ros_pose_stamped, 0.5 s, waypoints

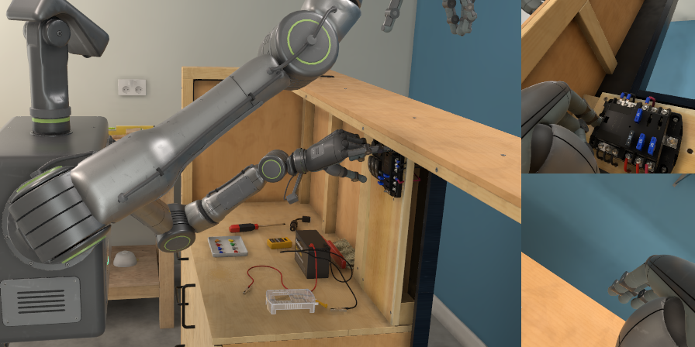R 706 23 730, 0 0 -100, 100 0 0, 114, tips 18 -13 147, 25 124 148, 5 125 149, -15 125 145, -33 123 122. L 760 348 385, 98 -1 -21, -15 68 -71, 82, tips 18 13 147, 12 -123 147, 7 -51 88, -11 -48 79, -25 -47 71. Camera 184 -1110 759, 19 95 -25, 98 -19 3
right_pose: {position: {x: 0.7059, y: 0.0228, z: 0.7299}, orientation: {x: 0.707, y: 0.707, z: -0.001, w: 0.001}}
right_gripper: {position: 0.1142}
right_thumb: {thumb_x: 0.0178, thumb_y: -0.0127, thumb_z: 0.1470}
right_index: {index_x: 0.0251, index_y: 0.1241, index_z: 0.1484}
right_middle: {middle_x: 0.0047, middle_y: 0.1246, middle_z: 0.1491}
right_ring: {ring_x: -0.0149, ring_y: 0.1251, ring_z: 0.1447}
right_little: {little_x: -0.0334, little_y: 0.1230, little_z: 0.1224}
left_pose: {position: {x: 0.7602, y: 0.3484, z: 0.3853}, orientation: {x: -0.308, y: 0.714, z: -0.252, w: 0.576}}
left_gripper: {position: 0.0822}
left_thumb: {thumb_x: 0.0180, thumb_y: 0.0130, thumb_z: 0.1466}
left_index: {index_x: 0.0124, index_y: -0.1226, index_z: 0.1470}
left_middle: {middle_x: 0.0069, middle_y: -0.0514, middle_z: 0.0880}
left_ring: {ring_x: -0.0114, ring_y: -0.0481, ring_z: 0.0788}
left_little: {little_x: -0.0255, little_y: -0.0465, little_z: 0.0707}

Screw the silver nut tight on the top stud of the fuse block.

right_pose: {position: {x: 0.7057, y: 0.0241, z: 0.7293}, orientation: {x: 0.708, y: 0.707, z: -0.001, w: 0.001}}
left_pose: {position: {x: 0.7683, y: 0.3366, z: 0.3797}, orientation: {x: -0.300, y: 0.735, z: -0.215, w: 0.568}}
left_gripper: {position: 0.0639}
left_thumb: {thumb_x: 0.0187, thumb_y: 0.0124, thumb_z: 0.1470}
left_index: {index_x: 0.0343, index_y: -0.1076, index_z: 0.1516}
left_ring: {ring_x: -0.0115, ring_y: -0.0478, ring_z: 0.0790}
left_little: {little_x: -0.0254, little_y: -0.0465, little_z: 0.0705}
